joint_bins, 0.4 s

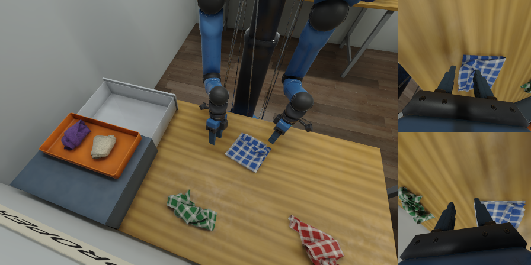R joints -24 5 122 -4 -110 -53, 462 -60 108, 29 7 -95, -93 27 -27, 45. L joints 4 -16 139 12 -110 -109, 352 194 82, 23 -18 -96, 91 -32 27, 43. Torso joints 650. Base. Camera 909 60 885, -49 -22 -84, -35 94 -4

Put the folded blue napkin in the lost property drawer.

100 161 67 133 128 162 123 128 128 128 128 128 128 116 128 128 128 128
